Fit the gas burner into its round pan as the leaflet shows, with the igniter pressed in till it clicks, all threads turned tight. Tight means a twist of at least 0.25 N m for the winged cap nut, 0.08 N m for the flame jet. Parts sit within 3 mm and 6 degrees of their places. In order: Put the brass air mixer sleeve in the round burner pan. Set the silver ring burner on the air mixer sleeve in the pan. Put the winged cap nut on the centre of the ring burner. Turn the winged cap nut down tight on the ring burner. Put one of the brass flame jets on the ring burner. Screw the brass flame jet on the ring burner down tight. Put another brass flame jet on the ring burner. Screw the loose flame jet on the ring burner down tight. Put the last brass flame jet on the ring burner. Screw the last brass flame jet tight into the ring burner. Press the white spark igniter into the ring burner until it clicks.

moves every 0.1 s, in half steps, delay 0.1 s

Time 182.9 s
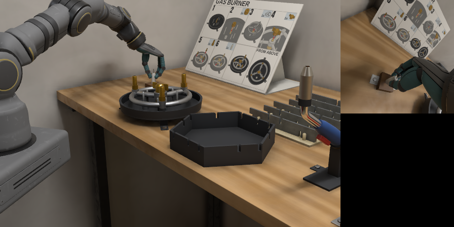C520 R486592606500600500598500518008t513527604i519549606m504546605e439533524

R501456496
R499432486500502500500
R500412460500506500500
R497406432500512500500e505412439
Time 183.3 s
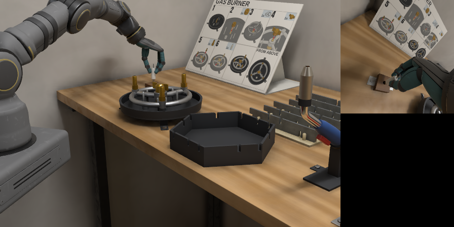C520 R485585605500600500598500518008t513527605i519549606m504546605e438527522

R496406400500518500500e502396415
R493414379500522500500t501509497i499493497e491392403
R494434366500524500500t501510497i499492497e476398398
R492458362499526502500t501511497m500497498e465412402
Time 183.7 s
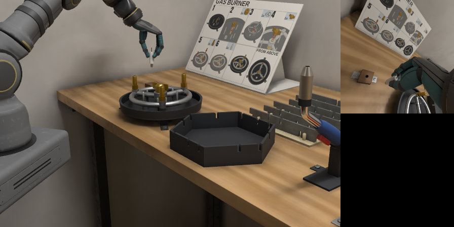C520 R485569588500600501600500507008t513528604i518549606m504546605e437508506

R493482360499526502500e456426410
R492494362499526502500e448438416
R493498360499526502500
R492500362499526502500
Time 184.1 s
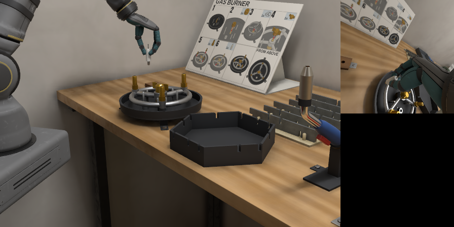C520 R483565564500600501600500492007t513528604i518549605m504546605e429496490

R494500366499526502500
R494502374499524502500
R495508398499518502500
R497518426499514502500
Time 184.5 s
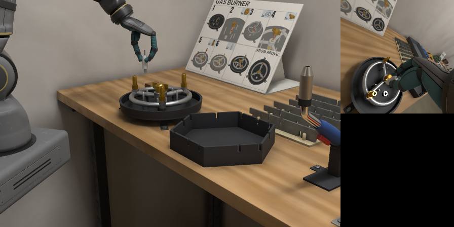C520 R482565541500600501598500478007t513528604i518549605m504546605e416491481

R498540459
R500560482t501509497m500498499
R501570496t500507498i499494498m500499500
R502570501
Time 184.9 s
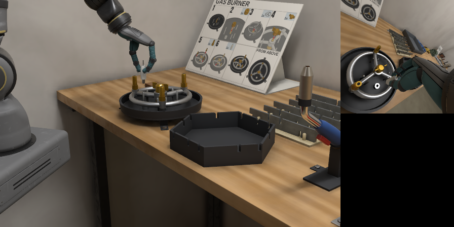C520 R482573534500600501596500473007t513528604i518549605m504546605e416491481

R502552501
R500534500
R500516500
hold
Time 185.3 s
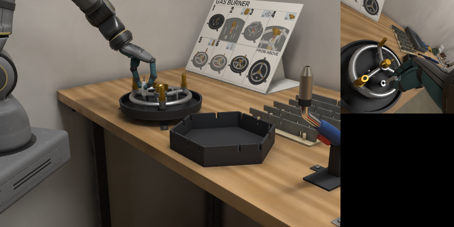C520 R482581534500600500596500474008t512528604i518549606m504546605e420492483

hold
hold
R503498503
R504500501
R506504502
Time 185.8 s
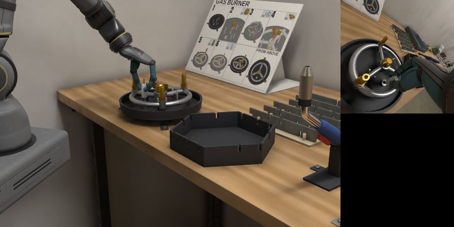C520 R482582534500600500596500474008t512528604i518549606m504546605e420492483

R504508501
R503512503
R502514501
R500512500
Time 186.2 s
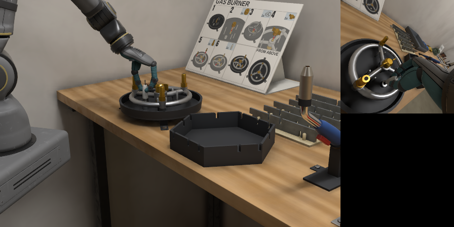C520 R482583534500600500596500474008t512528604i518549606m504546605e422493484

R500508500
hold
hold
hold
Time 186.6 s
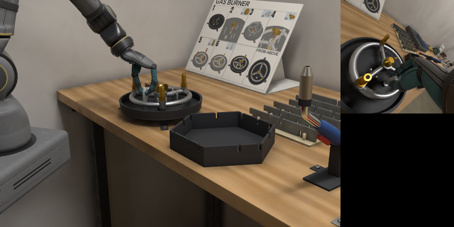C520 R482585534500600500596500474008t512528604i518549606m504546605e422493484

hold
R502498501
R502492501
R502488501
R500488500
R500492500
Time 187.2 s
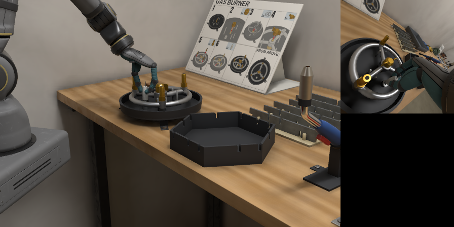C520 R482583534500600500596500474008t512528604i518549606m504546605e421492483

hold
R502498501
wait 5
R500504500
R500508500
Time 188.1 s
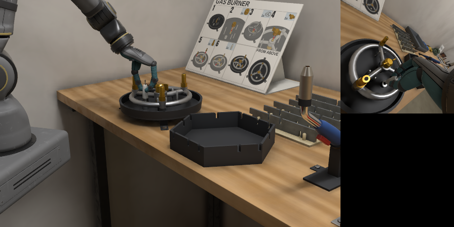C520 R482583534500600500596500474008t512528604i518549606m504546605e421492483

R500510500t502507498
R502508501
hold
hold
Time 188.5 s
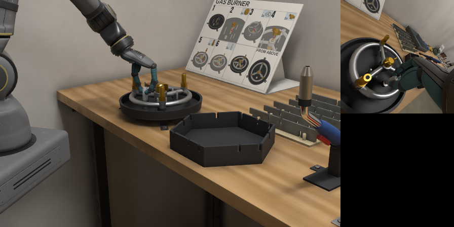C520 R482584534500600500596500474008t513527605i518549606m504546605e422493484

R500500500
hold
hold
hold
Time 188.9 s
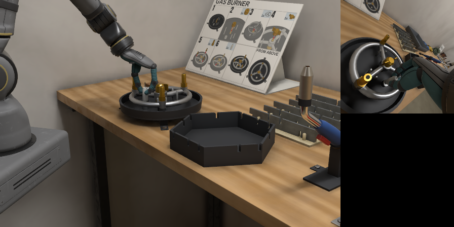C520 R482584534500600500596500474008t513527605i518549606m504546605e422493484

hold
R502500501
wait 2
R500500503
hold
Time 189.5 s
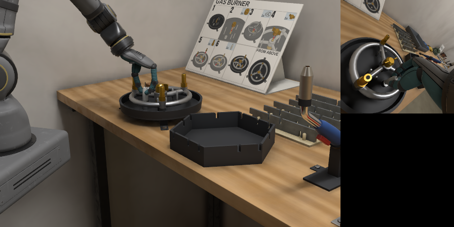C520 R482584534500600500596500474008t513527605i518549606m504546605e422493484

R499500502
Rt500507498
R500500497
hold
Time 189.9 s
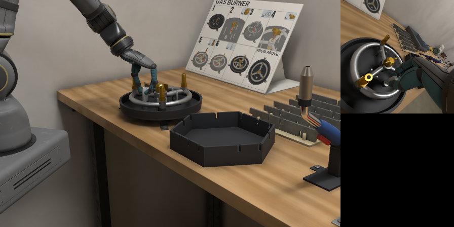C520 R482584534500600500596500474008t513527605i518549606m504546605e422493484

R503500497
hold
R503500500
R504500501
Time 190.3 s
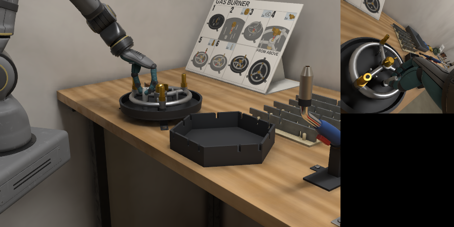C520 R482584534500600501596500474008t513527604i518549606m504546605e422493484

R505500504
R502500504
R499498504
R497498503
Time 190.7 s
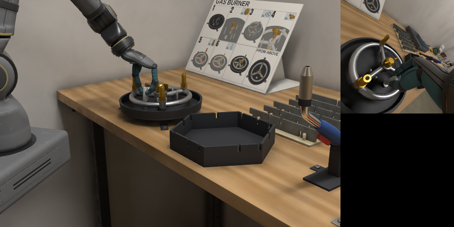C520 R482584534500600500596500474008t513527604i518549606m504546605e422493484

R496500502
R497500500
R497500497
R498500496
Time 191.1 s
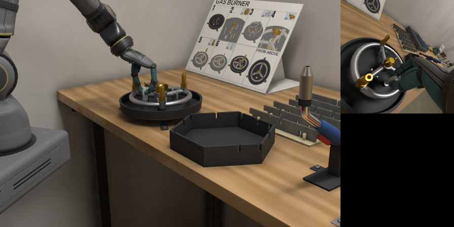C520 R482584534500600500596500474008t513527604i518549606m504546605e422493484

hold
R503502500
R504504501
hold
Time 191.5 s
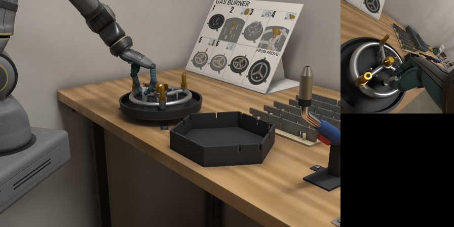C520 R482585534500600501596500474008t513527604i518549606m504546605e422493484

hold
R502502501
Rt500508498i499493498
Rt500509497i499492497
